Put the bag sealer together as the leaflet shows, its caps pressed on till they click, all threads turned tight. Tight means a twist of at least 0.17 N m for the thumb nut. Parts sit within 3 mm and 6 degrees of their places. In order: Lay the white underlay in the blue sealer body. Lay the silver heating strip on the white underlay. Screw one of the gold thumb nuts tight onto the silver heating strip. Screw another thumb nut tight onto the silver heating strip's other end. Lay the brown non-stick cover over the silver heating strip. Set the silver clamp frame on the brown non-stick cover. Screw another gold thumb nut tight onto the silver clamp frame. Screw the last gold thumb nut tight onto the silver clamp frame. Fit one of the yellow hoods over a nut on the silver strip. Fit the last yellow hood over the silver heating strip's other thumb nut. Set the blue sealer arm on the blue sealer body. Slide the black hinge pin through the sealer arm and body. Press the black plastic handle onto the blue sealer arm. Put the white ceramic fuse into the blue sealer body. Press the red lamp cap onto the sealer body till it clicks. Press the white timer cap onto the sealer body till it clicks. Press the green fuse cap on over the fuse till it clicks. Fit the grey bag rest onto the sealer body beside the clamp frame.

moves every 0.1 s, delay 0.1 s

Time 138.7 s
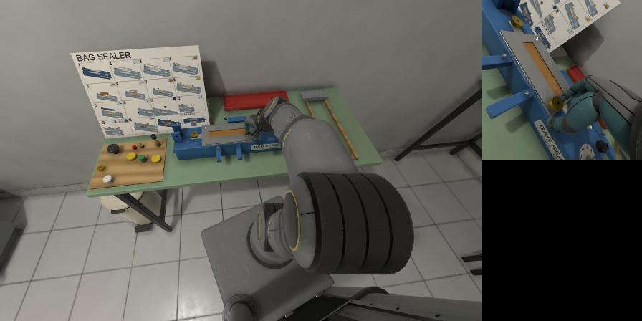C557 R510626356500600500457500590018t513520604i512564606m505537562e522546263 E475557

R494500525i500492499
R485500520500498500500i500498500
R483500506i500501500
R484500494500498500500i500502500
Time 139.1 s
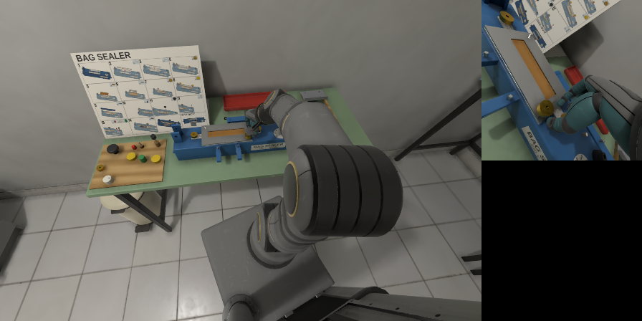C557 R506626362500600500455500589016t510519604i513558605m505537562e522545270 E475557

R484500492500498500500
R481500493500498500500t505502500
R481500493500498500500t507505500
R492500484500498500500t508508500
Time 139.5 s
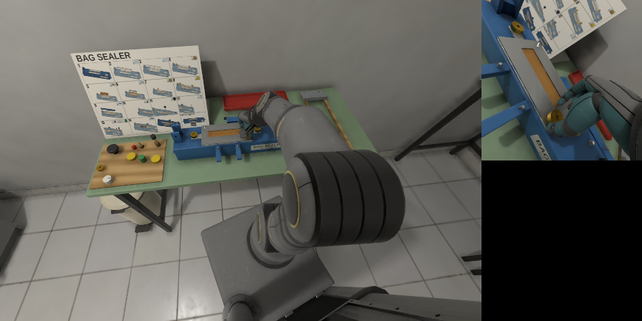C557 R501626359500600500453500588021t511514605i513559605m505537563e522545268 E475557

R507500477500498500500t505509500e499505474
R517499482500498501500t500502500e500504480
R518499496500498500500
R516500508
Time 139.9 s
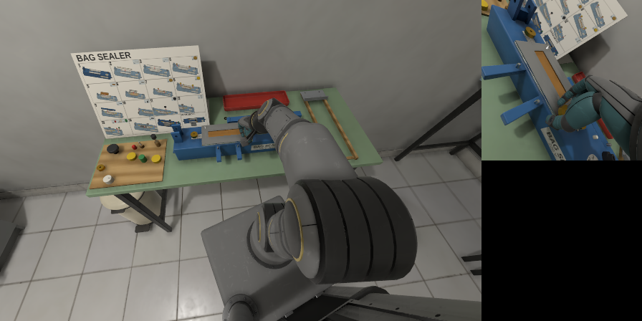C557 R504626354500600500450500587014t514521605i513559605m505537563e522547262 E475557

R517501511500498500500t498499500
R520501511t499499500
R520501510500498500500i499493500
R507500517i500490499
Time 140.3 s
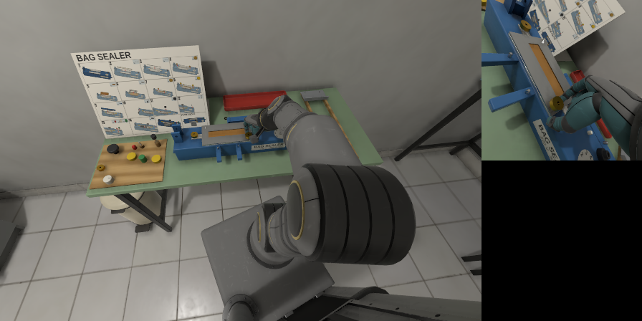C557 R511626357500600501448499585016t513520605i512561606m505537562e523546265 E475557

R492500524500498499500i500492499
R483500519i500498500
R482500505500498500500i500501500
R485499493500498500500i500502500
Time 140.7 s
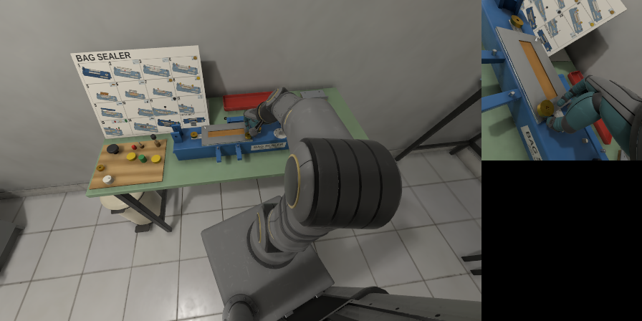C557 R506626362500600500446500584016t510519604i513558605m505537563e523545272 E475557

R485500489
R482500490500498500500t505502500
R482500490500498501500t507505500
R493500484t507508499
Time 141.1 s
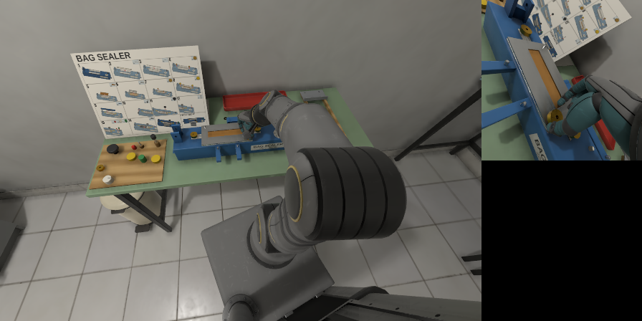C557 R501626358500600501444500583018t513517605i513559605m505537563e523545269 E475557

R509500478500498500500t504508499
R518500484500498500500t500502500
R518500498t498499500
R515500509499498500500
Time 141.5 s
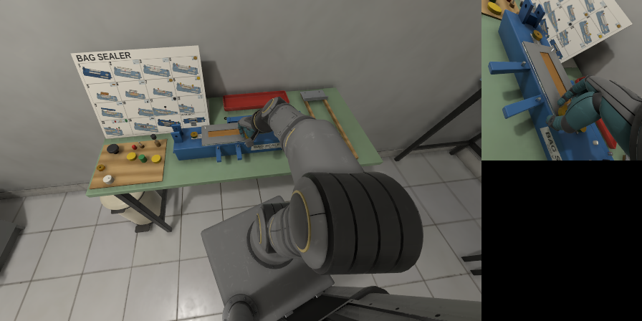C557 R505626354500600501442499582014t514521604i513559605m505537563e524546263 E475557

R516500513499498500500
R520500512
R519501512500499500500i499493499
R505500517500498499500i500491499
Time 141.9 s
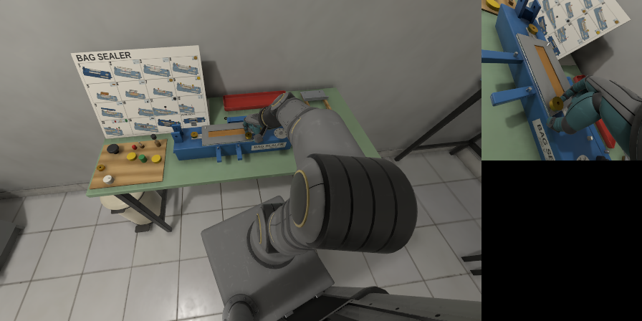C557 R511626358500600500440500580016t513520604i512561605m505537562e524545268 E475557

R490500524i500492499
R485500522i500499500
hold
hold
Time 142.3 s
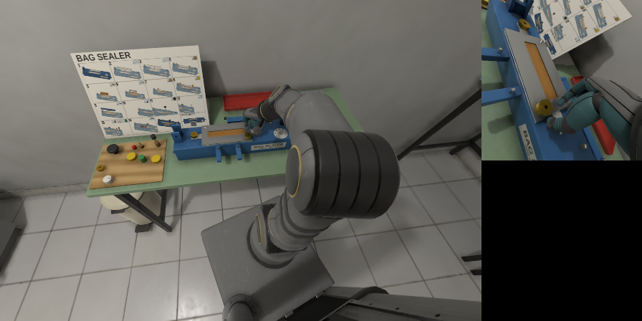C557 R507626364501600500439501579015t513520604i513558605m505537562e524545275 E475557

hold
hold
R496500496500499500500
R492500491
R488500488500498500500
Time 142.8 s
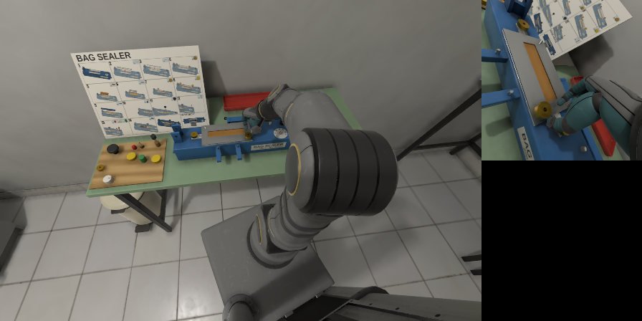C557 R507626363500600500439500579015t512520604i513558605m505537562e524545274 E475557

R486500488500498501500
R483500489500497501500t505501501
R482500488t508504501
R495500483500498500500t509507500
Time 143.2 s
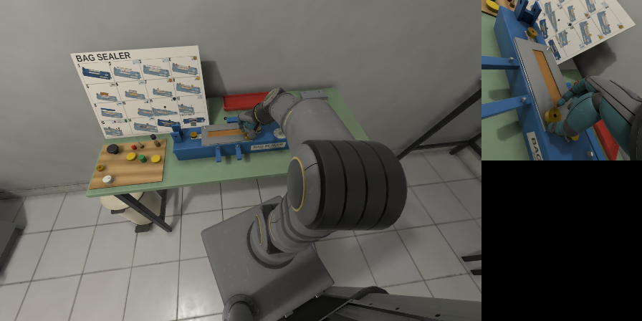C557 R502626359500600500436500577022t508513605i513558605m505537562e524545270 E475557

R511500479500498500500t506509499
R520500486t500503499
R518500500499498500500t498500500
R514500511499498500500
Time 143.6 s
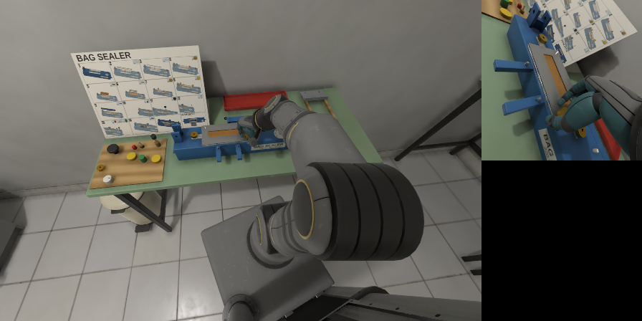C557 R505626353500600501435499576014t515521604i513559605m505537562e525546265 E475557

R514500514i499500500
R518500514500499500500t499499500
R518501513500498499500i499493500
R504500518i500491499
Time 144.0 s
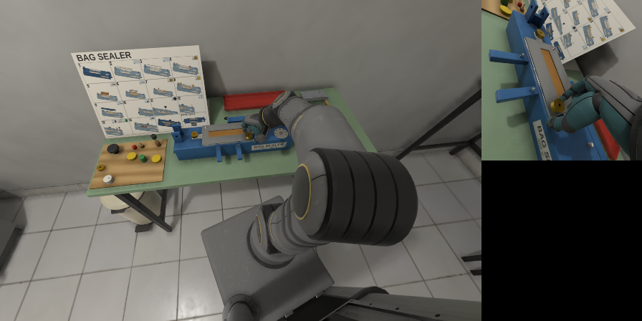C557 R510626358500600500433500574018t513520604i512564606m505537562e525545270 E475557

R487500522500498500500i501492499
R479500515500498500500i500498500
R482500501500498500500i500501500
R487500490500498500500
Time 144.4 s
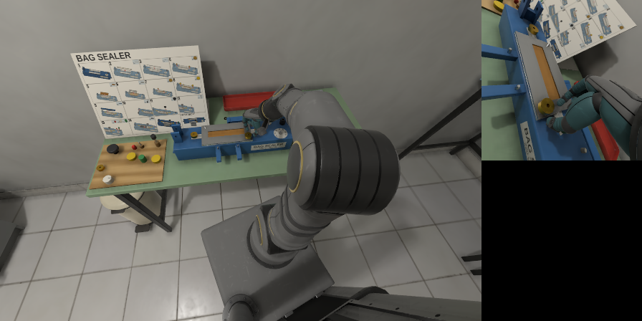C557 R506626362500600500431500572016t511519604i513558605m505537562e524545275 E475557

R487500487500498500500
R484500487500498500500t505502500i500501500
R484500487500498500500t507505500
R497500483t508508500
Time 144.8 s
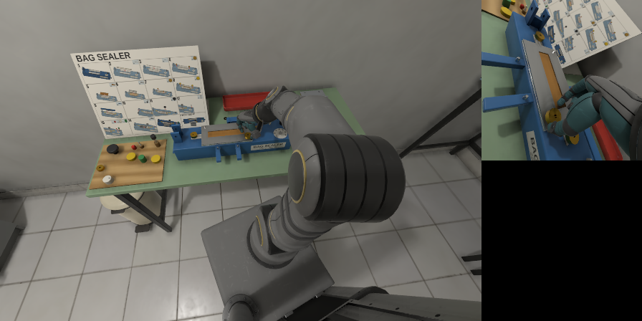C557 R502626358500600500429500571022t509513605i513559605m505537563e524545272 E475557

R514500480500498500500t505508499
R521500488t500502500
R518500501500498500500
R513500512499498500500t498498500
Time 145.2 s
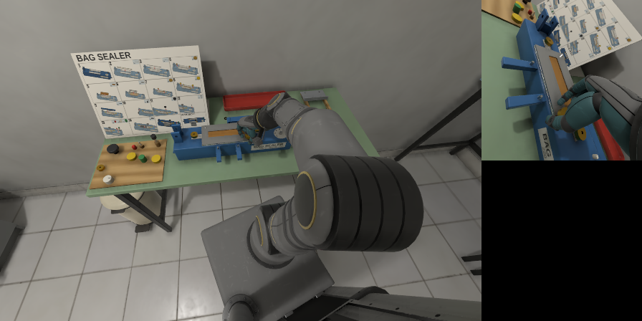C557 R506626353500600501428500569014t514521604i513559605m505537563e526546267 E475557

R513500515500498500500t498499500
R517500516500498500500t499499500
R516501515i498493499
R502500518500498500500i500490499
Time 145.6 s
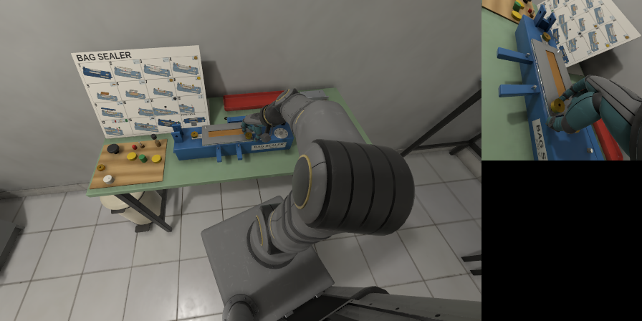C557 R510626358500600500426500567018t513519605i512564606m505537562e525545273 E475557

R485500520i500492499
R478500513500498500500i501499500
R482500500500498500500i500501500
R488500489500498500500
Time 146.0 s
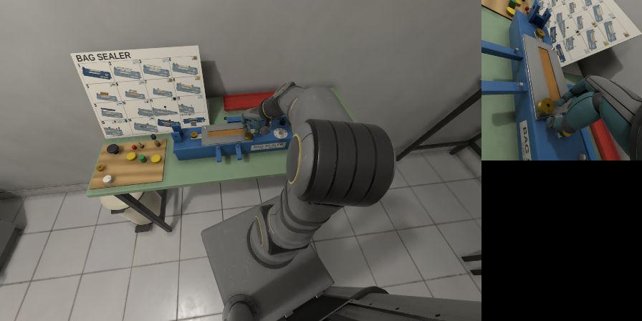C557 R506627363500600500424500566015t513519605i513557605m505537562e524545278 E475557

R488500485500498500500i500501500
R485500485500498500500t505502500
R486500486500498500500t507506500
R499500483500498500500t507509499
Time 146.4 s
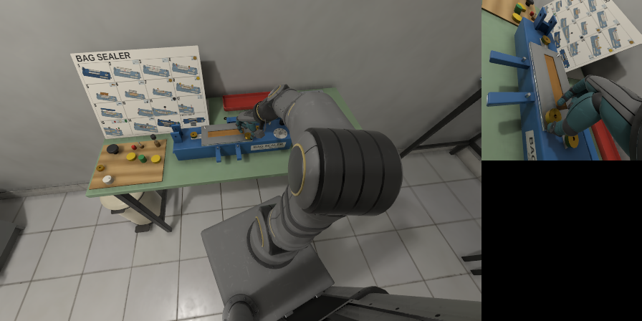C557 R501626357500600501423500563020t512515605i513559605m505537562e525545273 E475557

R516500482500498500500
R522500490t500501500
R518500503499498500500
R512500513499498500500t498498500
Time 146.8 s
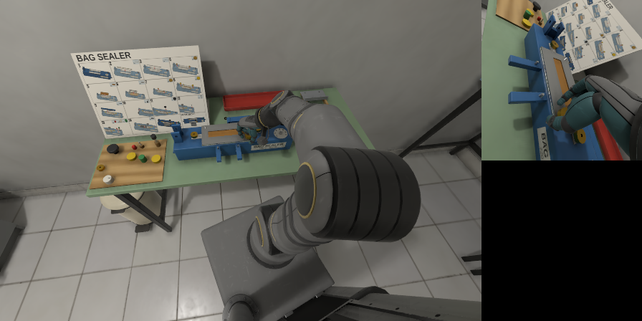C557 R506626353500600501421499562014t514521604i513559605m505537563e526545270 E475557

R512500516500498500500
R515500517500498500500
R515501516
R500501518500498500500i499491499
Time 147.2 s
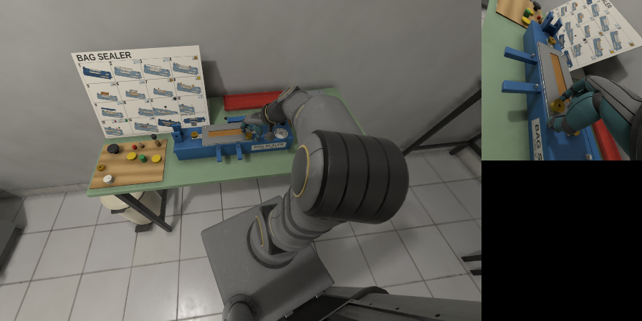C557 R510626358500600500419500559019t513519604i513566606m505537563e525545276 E475557

R484500519i500491499
R477500511500498500500i500498500
R483500498i500501500
R489500487500498500500
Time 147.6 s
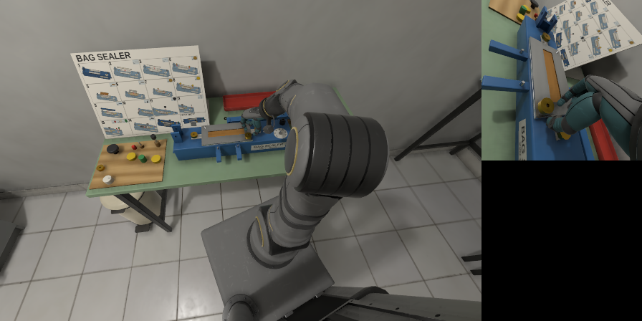C557 R505627363500600500418500558015t513519604i513557605m505537562e524545280 E475557

R490500484500498500500
R487500484500498500500t505502501
R487500485500498500500t507505501
R500500483500498500500t507508500
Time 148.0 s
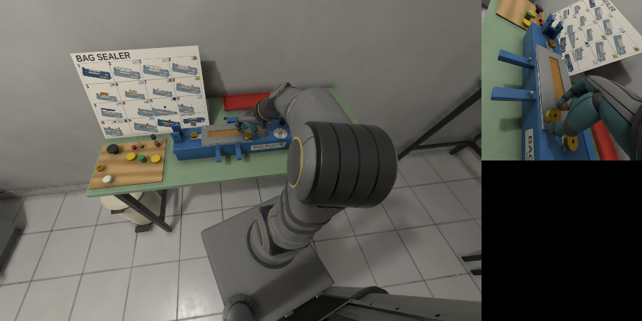C557 R501627357500600500417500556020t512515605i513559605m505537563e525545275 E475557

R517500483500498500500t504508499
R523500492500498500500t500502499
R518500504499498500500t498499500
R511500514499498500500
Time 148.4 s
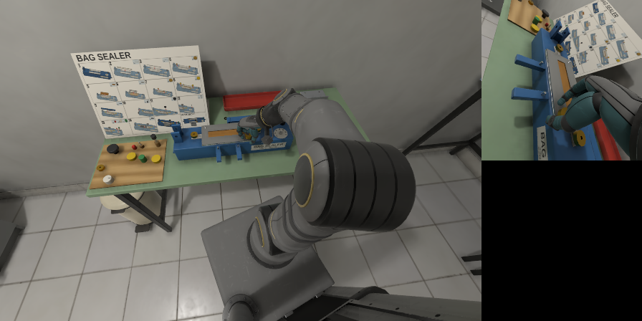C557 R507627354500600500415500553014t514521604i513559605m505537563e526545272 E475557

R509500517500498500500
R509500514
Ri499494500
Ri500492500
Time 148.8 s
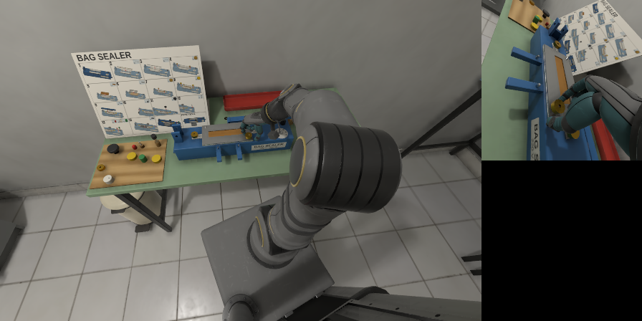C557 R509627358500600500414499551019t513520605i512565606m505537563e525545277 E475557

Ri500490499
Ri501489499
Ri501488499
Ri502488498
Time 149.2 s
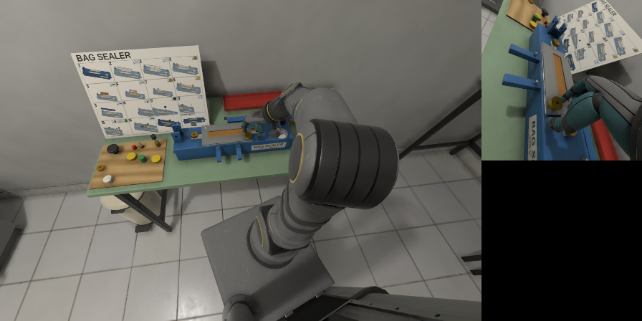C557 R509626358500600501414499552018t513519605i512564606m505537562e525545277 E475557

Ri502487498
Ri502486498
R504501502i502486497
R509500506499499500500i502485497
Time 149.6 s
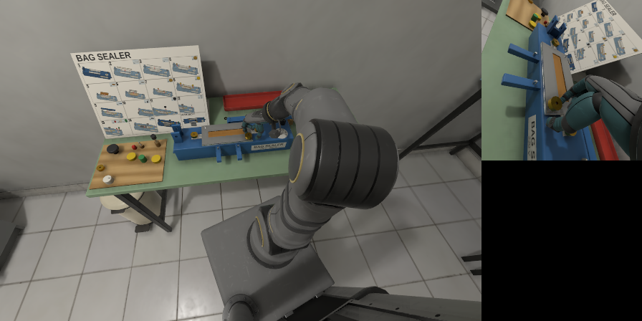C557 R509626358500600501414499552018t513519605i512563606m505537562e525545277 E475557

R504500512
R488500516500498500500i502486497
R477500513500498500500
R479500502500497499500i500504501
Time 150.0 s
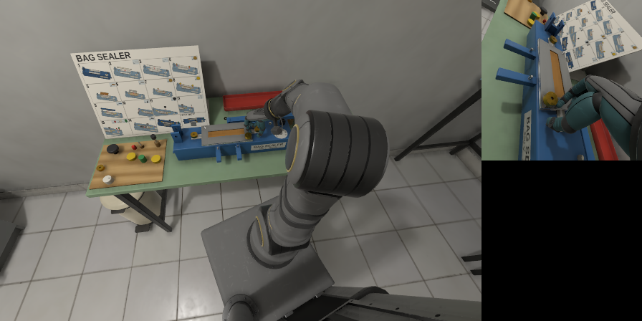C557 R507627363500600500413500550010t513519605i514548603m505537562e524545283 E475557

R487500491500498500500i499510502
R492500484500498500500i499510502
R490500483500498500500
R487500483500498500500t507504500
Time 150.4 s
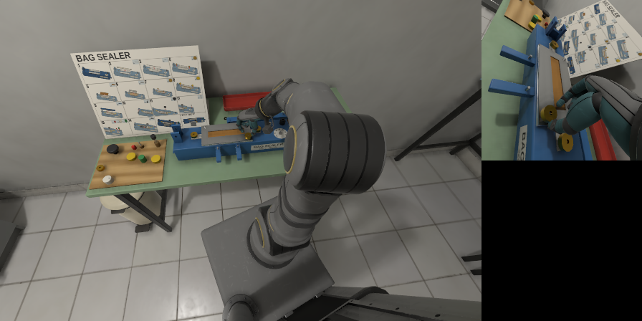C557 R503627359500600500412500548020t507514605i513558605m505537563e524545279 E475557

R494500483500498500500
R511500482500498501500t508509499
R523500489500498500500t502504499
R521500501499498500500t499501500
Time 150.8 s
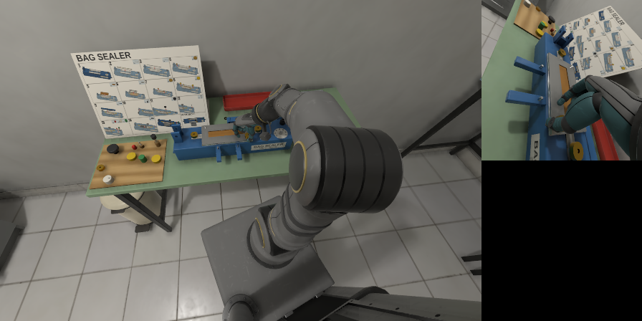C557 R504627354500600501411499546014t515520604i513558605m505537563e526545274 E475557

R512500512499498500500t498499500
R508501517499498500500
R511500519500498500500t499499500i499500500
R514500519i498496500
